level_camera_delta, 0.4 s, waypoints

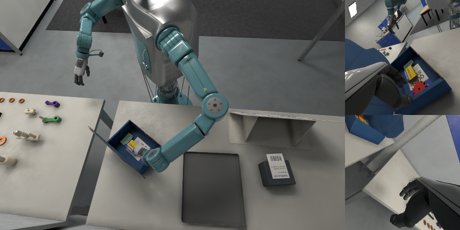R -552 834 659, -25 97 4, -32 -5 -95, 52, tips 15 13 124, 22 80 125, 4 80 126. L -170 859 207, -4 100 -4, 84 1 -54, 31, tips 15 -24 124, 21 -69 125, 4 -70 125. Base. Camera 1791, -4 90 44, 100 5 0

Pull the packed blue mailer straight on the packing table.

R500499500500500501499t500501500i500500500m500499500 L510500487497515500501t500500500i500500500m500500499 B500500500
